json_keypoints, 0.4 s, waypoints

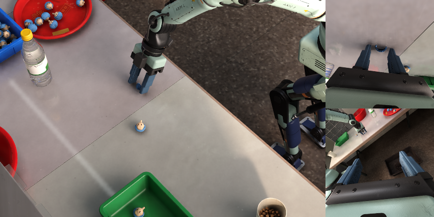R 348 -86 251, 12 90 -41, 91 -27 -32, 94. L 261 636 17, -1 47 -88, -100 -1 1, 43. Camera -554 1200 1333, 44 -35 -83, -66 -75 -3
{"right": {"points": [334.0, -194.4, 300.6, 296.3, -71.0, 269.3, 399.9, -101.2, 232.7]}, "left": {"points": [261.7, 579.8, 123.1, 229.0, 636.2, 17.5, 292.2, 636.6, 17.1]}}

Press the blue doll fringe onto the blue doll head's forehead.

{"right": {"points": [334.4, -193.8, 300.6, 296.7, -70.3, 269.2, 400.3, -100.6, 232.5]}, "left": {"points": [262.0, 580.2, 123.3, 228.8, 636.2, 17.6, 292.3, 636.7, 17.1]}}
